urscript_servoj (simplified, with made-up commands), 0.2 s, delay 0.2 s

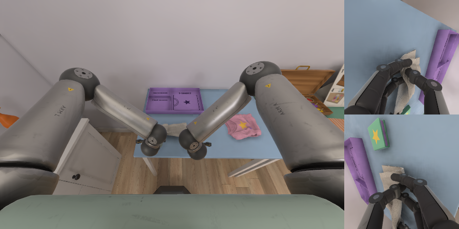R joints 94 7 -132 127 -75 -54 36, 442 -98 816, 61 0 -79, -79 1 -61, 0, tips 0 1 140, 23 -13 140, 0 11 151, -23 -13 140. L joints 91 11 -126 124 -76 -54 29, 455 85 818, 61 0 -80, 80 0 61, 5, tips 0 15 143, 23 12 140, 0 -8 148, -23 5 143. Torso joints 723. Base. Head 0 52. Camera 131 0 1443, 62 0 -79, 0 -100 0
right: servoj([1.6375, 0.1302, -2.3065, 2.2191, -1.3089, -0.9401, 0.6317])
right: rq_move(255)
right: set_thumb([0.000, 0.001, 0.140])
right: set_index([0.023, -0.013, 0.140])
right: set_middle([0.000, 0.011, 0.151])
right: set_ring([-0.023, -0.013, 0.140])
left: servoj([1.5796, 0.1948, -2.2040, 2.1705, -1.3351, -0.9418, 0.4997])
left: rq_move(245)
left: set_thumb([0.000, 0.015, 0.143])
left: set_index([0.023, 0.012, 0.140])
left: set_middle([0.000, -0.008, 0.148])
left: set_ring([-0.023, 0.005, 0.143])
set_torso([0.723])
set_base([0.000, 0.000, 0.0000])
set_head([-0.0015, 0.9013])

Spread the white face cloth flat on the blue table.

right: servoj([1.6246, 0.0593, -2.3550, 2.2225, -1.3443, -0.9634, 0.7470])
right: set_thumb([0.000, 0.014, 0.131])
right: set_middle([0.000, -0.015, 0.139])
left: servoj([1.5988, 0.1209, -2.2754, 2.1776, -1.3319, -0.9537, 0.6029])
left: rq_move(255)
left: set_thumb([0.000, -0.005, 0.133])
left: set_middle([0.000, 0.011, 0.139])
left: set_ring([-0.023, 0.013, 0.139])
